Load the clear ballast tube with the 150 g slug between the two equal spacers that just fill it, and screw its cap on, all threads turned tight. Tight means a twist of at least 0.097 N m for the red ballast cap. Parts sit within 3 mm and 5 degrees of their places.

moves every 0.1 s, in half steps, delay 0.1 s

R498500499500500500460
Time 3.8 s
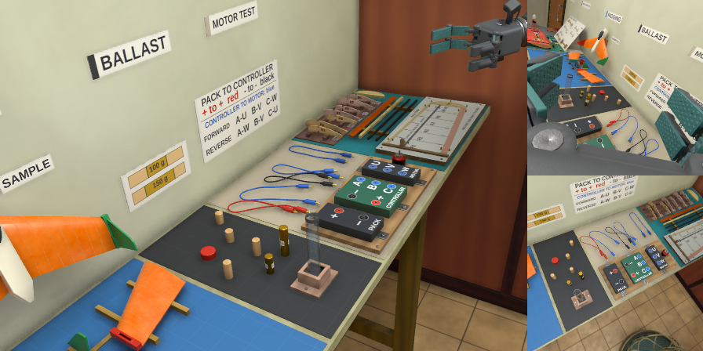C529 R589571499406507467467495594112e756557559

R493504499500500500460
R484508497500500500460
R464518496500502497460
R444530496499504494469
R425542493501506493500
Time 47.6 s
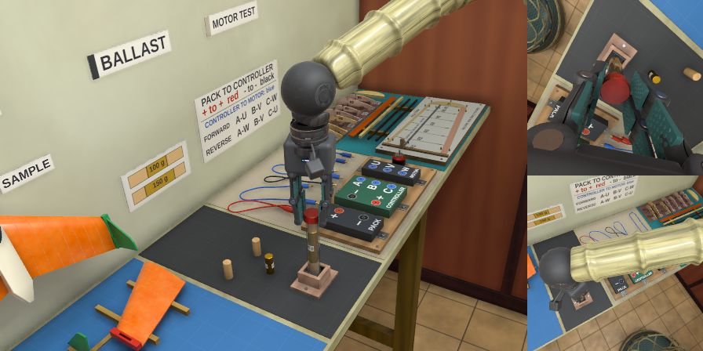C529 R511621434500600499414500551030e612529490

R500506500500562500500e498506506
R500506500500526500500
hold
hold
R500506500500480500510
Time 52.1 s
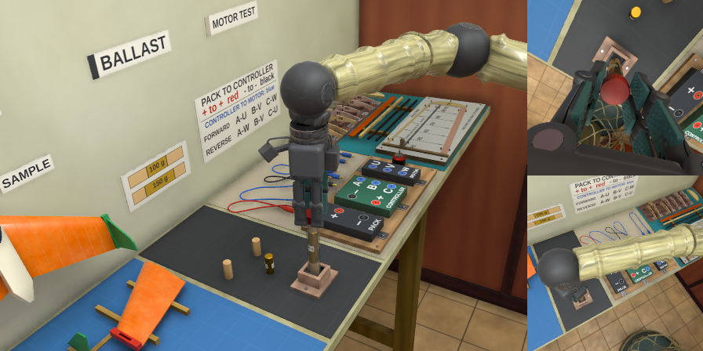C529 R511621434500600500556500583031e601575512

R500502497497604500500e503484500
R500502497499604502500e503482497
R500502497499602502500e504482498
R498502499497602500500e506482499
R498502499497604500500e506480499
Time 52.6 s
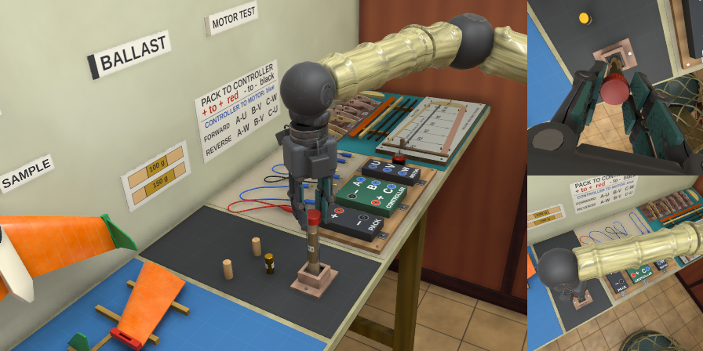C529 R511621434500600500600500510031e602569511

R500502500499604502500e506480499
R501502498499604502500
R500502500499604502500e507472495
R498502499500604500500e507478495
R498502499498604499500
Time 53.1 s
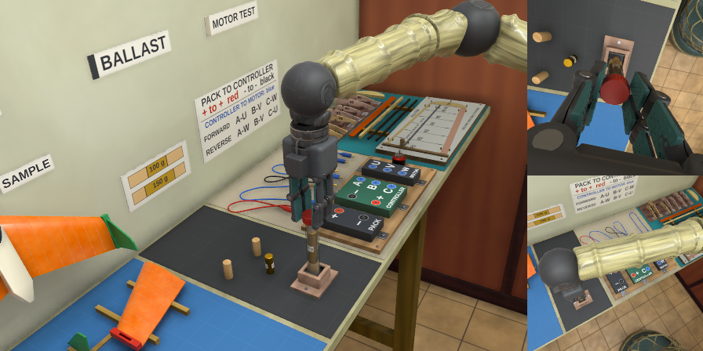C529 R511621434499600500563500422031e604562510

R500502500498604499500e506470489
R500502500500604500500e508470491
R500502500500604500500e506472489
R498502499497602500500
R500502500497604500500e507466485
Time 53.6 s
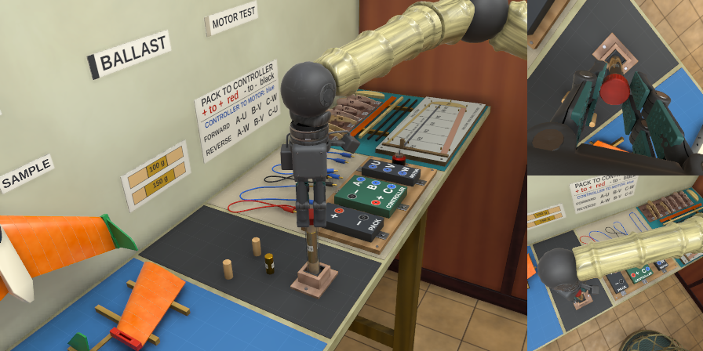C529 R511621434499600500461500408031e606553507

R500502500497606500500e507464482
R498502499497608500500e508464481
R498504499499610502500e509462479
R500504500499610502500e509462479
R500504500499608502500e510460475
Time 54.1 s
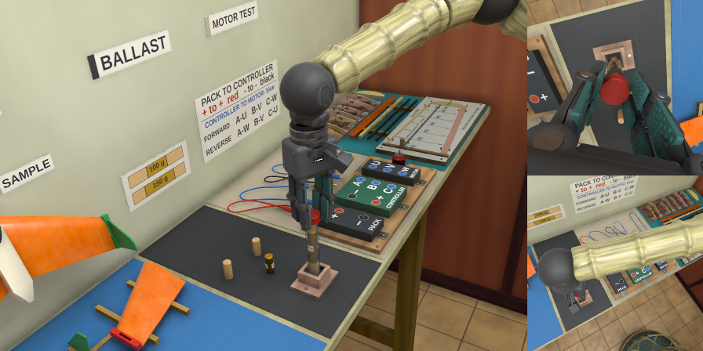C529 R511621434500600500401500485031e609542501

R499504502500608500500e510458469
R499504502500610500500
R500504500500596500500e511462468
R500504500500554500500
hold
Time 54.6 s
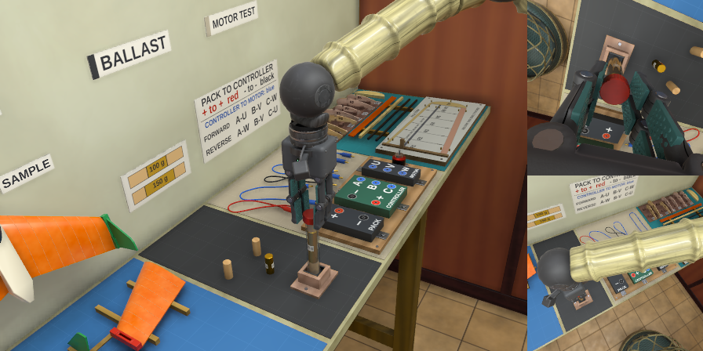C529 R511621434500600500424500564031e611533493

hold
hold
R500504500500482500510
R500504500500460500500
R500502500500430500500e493530528
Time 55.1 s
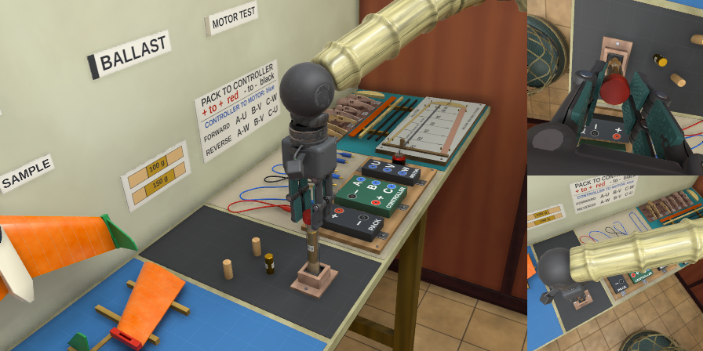C529 R511621434500600500419500558038e611534494

R500498500500406500500e489542538
R502498501500396500500e491544536
R500500500500394500500e490544531
R500500497500394500500e490544528
R500500500502394501500e491540524
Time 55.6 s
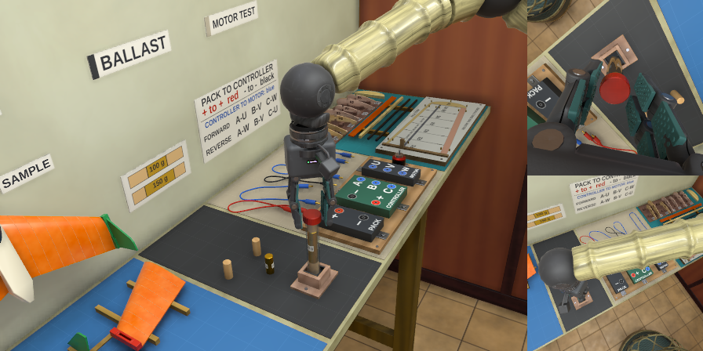C529 R511621434500600499407499463041e608546503

R500500500502394501500e491540521
R501500498500394500500
R500500500501394498500e492536516
R500500500501394498500e490540515
R498500499500394500500e491538514
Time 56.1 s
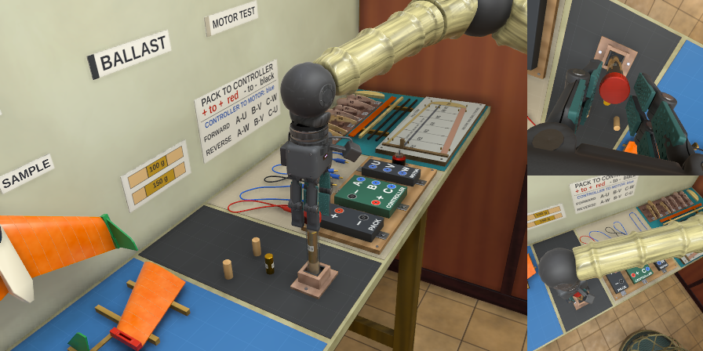C529 R511621434500600500471500404041e605556508

R501500498500394500500e493534512
R501500498502394501500e494532511
R500500500502394501500e494530508
R501500498500394500500e494530508
R500500500500394500500e492528506
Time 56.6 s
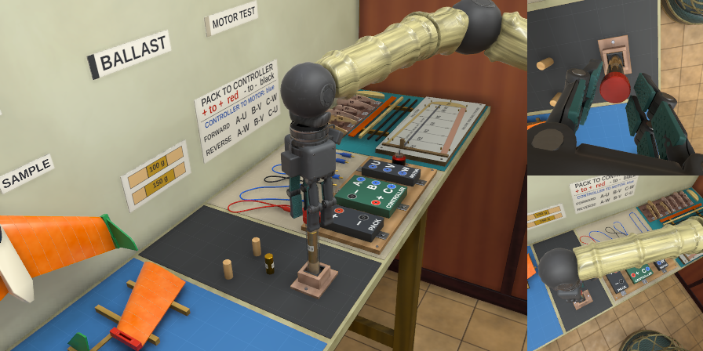C529 R511621434499600499573500431041e604565511

R500500500502396501500e493526505
R500500500502398501500e495524503
R501500498500400500500e493524502
R500500500501400498500e494520501
R500500500502398501500e493524502
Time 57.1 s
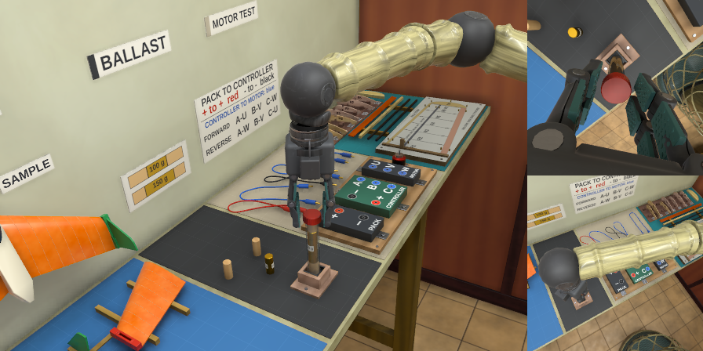C529 R511621434500600499599500512041e602571512

R501500498502398501500
R500500500500398500500e496518502
R500498500500400500500e494522501
R500500500502400501500e494520501
R500500500502400501500e494514498
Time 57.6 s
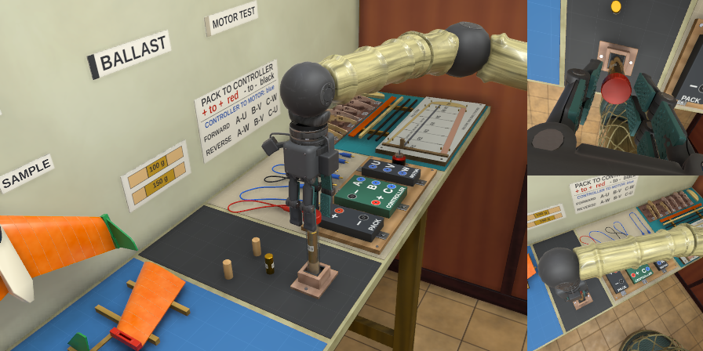C529 R511621434500600499548501588041e601577513

R500500500500400500500e496516499
R500500500500398500500e496516499
R500500500502410501500e497512500
R500498500502434501500
R500500500501466498488
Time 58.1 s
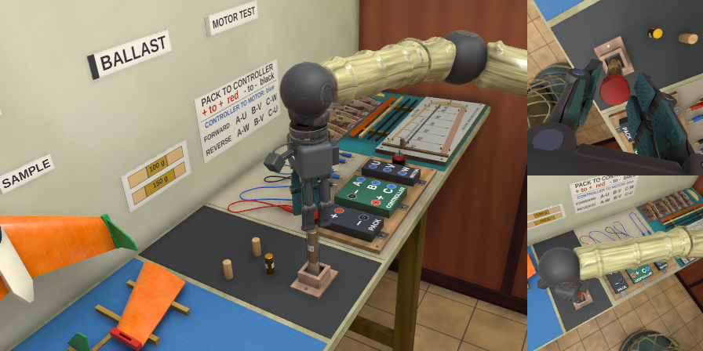C529 R511621434499600499462500592041e600580513

R500500500501502498500e500506500
R500500500500538500500
R500500500499574502500e503490503
R501500498499596502500e503490503
R501500498498602499500
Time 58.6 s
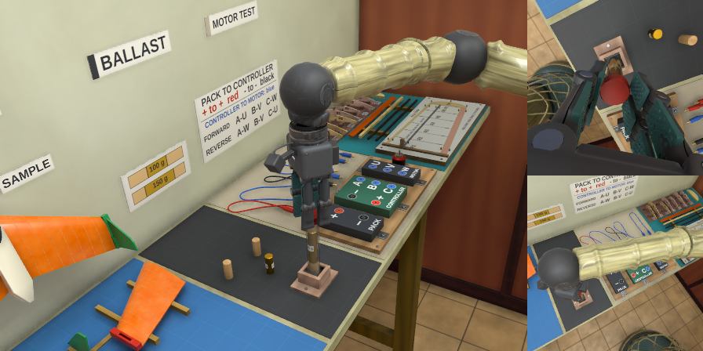C529 R511621434499600500491500600031e601579513

R501500498498602499500e503482497
R501500498499602502500e504488501
R500500500499602502500e504488501
R498500499497604500500e504484501
R498500499497604500500e506484502
